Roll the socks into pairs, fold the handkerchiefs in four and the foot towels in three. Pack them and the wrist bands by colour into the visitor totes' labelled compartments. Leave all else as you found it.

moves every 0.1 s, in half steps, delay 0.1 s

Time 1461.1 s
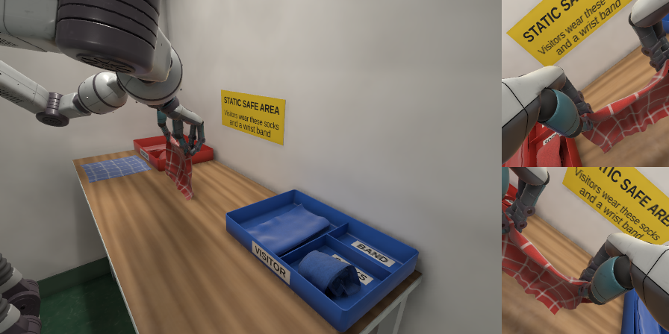C521 R449574479500600500574500567000t521548653i529564655m504558653e454491351 L422573517500600501413501451000t521454654i532438655m507440653e293551538

R522532517504500497500 L524530519
R524530517504500497500e499514512 L524530517503500494500
R524532517504500497500e498514514 L524532517
R526532517505500495500e498516514 L524532519503500494500
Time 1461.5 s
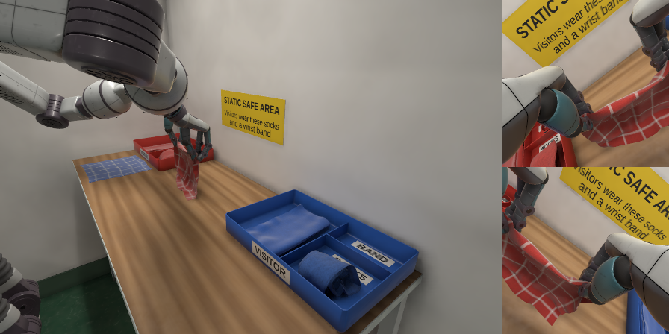C521 R454581483502600502574497567000t521548653i529564655m504558653e454495354 L428580521503600502413504451000t521454654i532438655m507440653e294553536

R524532517505500495500 L524532517503500494500
R522530517 L522534517503500494500
R522530519504500497500 L524532517503500494500
R524532517504500497500 L524532519502500496500e507502495
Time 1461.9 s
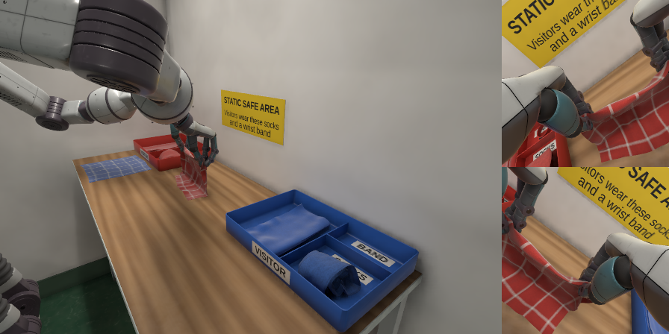C521 R459587486505600504574493567000t521548653i529564655m504558653e453499357 L433586525507600504413508451000t521454654i532438655m507440653e295555534

R524534517505500495500 L524532519504500497500e509502495
R524532517505500495500 L524530519505500495500e507506493
R522534517504500497500 L522534515503500494500e505510489
R522530517505500495500 L522532517503500492500e505510489
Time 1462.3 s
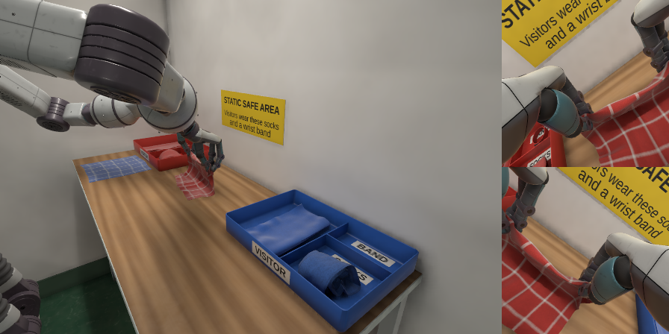C521 R464594490508599507574489567000t521548653i529563655m504558653e452503360 L438593529509599506414511451000t521454654i532438655m507440653e297556533

R522528517507500493500 L522528517503500492500
R518532514507500493500 L518534514505500491500
R519530512507500491500 L520532515507500489500
R519528512509500489500 L520528515508500487500
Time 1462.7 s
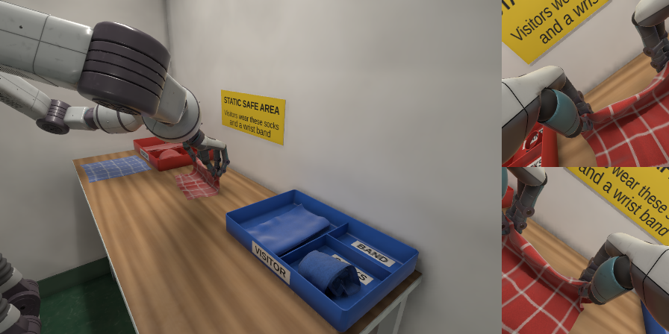C521 R469600494512599511573484566000t521548654i529563655m504558653e451509363 L443600532515599509414517451000t521454654i532438655m507440653e298558530

R517528512511500489500e492530503 L517530512508500487500
R515526510511500489500 L513530512508500487500
R511520509509500491500 L513522510507500489500
R509518507507500493500 L511516509505500491500
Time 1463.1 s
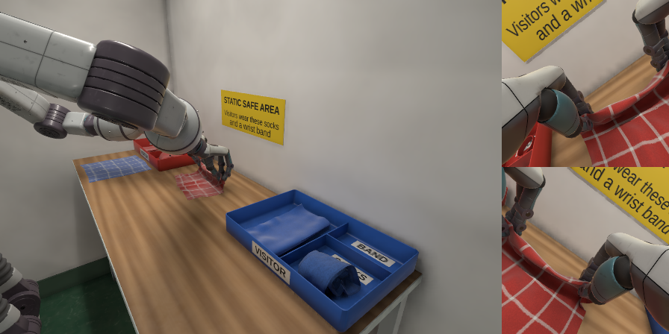C521 R473605496519596518571474565000t521548654i529563655m504558653e449515363 L447605535523596514416527453000t521454654i532438655m507440653e297562527

R507512505507500495500 L507514505503500492500
L504510502
R500502500
R500500500500500498500
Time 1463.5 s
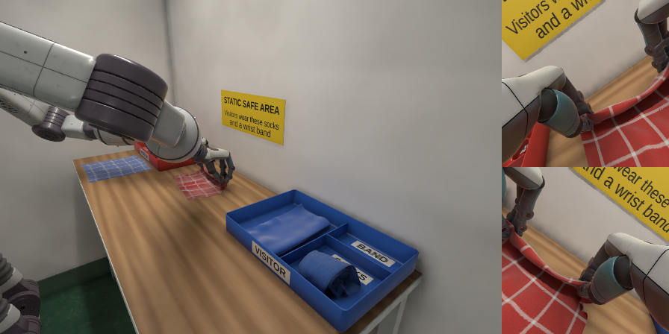C521 R474608497522595521571470564000t521548654i529563655m504558653e448517363 L448608536527595515417531453000t521454654i532438655m507440653e297563526

R500502500
hold
hold
hold
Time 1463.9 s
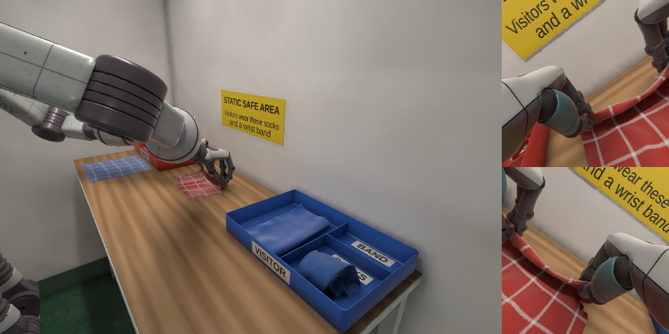C521 R474608497523595521570469564000t521548654i529563655m504558653e448518363 L448608536527595515417531453000t521454654i532438655m507440653e297563526

hold
R498502498 L498500500
hold
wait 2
R504500502495500505500 L502502502497500506500
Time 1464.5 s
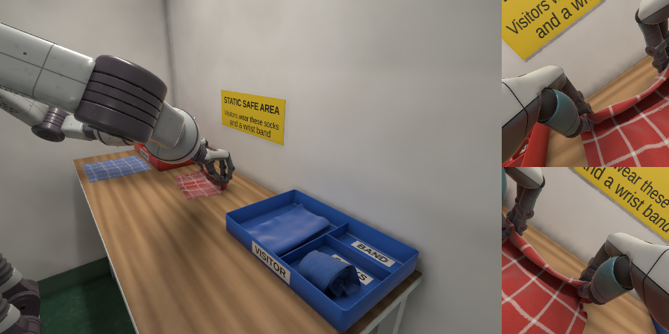C521 R474608497523595521570469564000t521548654i529563655m504558653e448518363 L448608536527595515417531453000t521454654i532438655m507440653e296563526

R507500505491500511500 L504502502492500513500
R511498509484500516500 L507500505489498521500
R511502509479500522500 L507502505485498524500e546466520
R513500512479500524500 L507502505485500526500
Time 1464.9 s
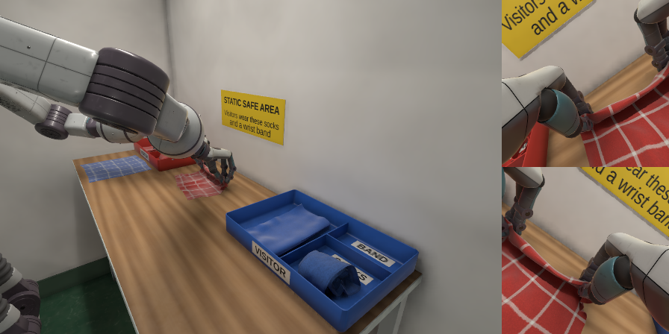C521 R475608498514598513573481566000t521548654i529563655m504558653e450512369 L449608537517598510415519451000t521454654i532438655m507440653e303559528

R515500512479500524500e507452555 L507500507484500528500
R515500512477500523500 L507500505482500528500
R513498512479500522500 L507500505483500526500
R509502507484502518500 L505502505487500523500
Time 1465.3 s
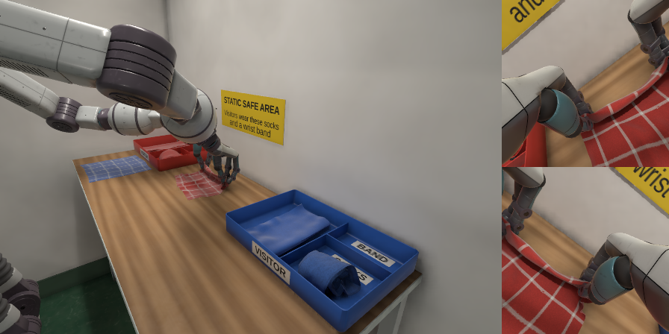C521 R477608500497600498574503567000t521548653i529564655m504558653e451503380 L450608537498600498414497450000t521454654i532438655m507440653e314552529

R507500505488502513500 L504502502492500515500
Ri499476489
R500498500498500502500
hold
